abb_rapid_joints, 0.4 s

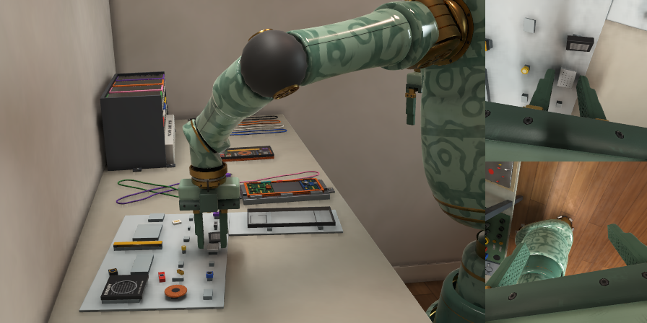R joints 102 61 -109 128 -126 91 -139, 379 -254 890, -1 0 -100, 0 -100 0, 110. L joints 64 90 -89 106 98 -67 -3, 338 500 789, 0 0 -100, -65 -76 0, 32. Torso joints 294. Base. Camera -504 1121 1285, 73 -61 -31, -65 -76 -3
T_ROB_R: MoveAbsJ [102.0,61.2,-109.4,128.4,-125.9,91.0,-139.0], vmax, fine, tool0;
T_ROB_R: g_MoveTo 110.0;
T_ROB_L: MoveAbsJ [64.4,89.8,-89.3,106.2,97.8,-67.4,-2.7], vmax, fine, tool0;
T_ROB_L: g_MoveTo 32.0;
Set_torso [294.4];
Set_base [0.0,0.0,0.0];

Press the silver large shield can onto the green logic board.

T_ROB_L: MoveAbsJ [64.1,89.5,-89.5,105.9,97.4,-66.9,-2.7], vmax, fine, tool0;
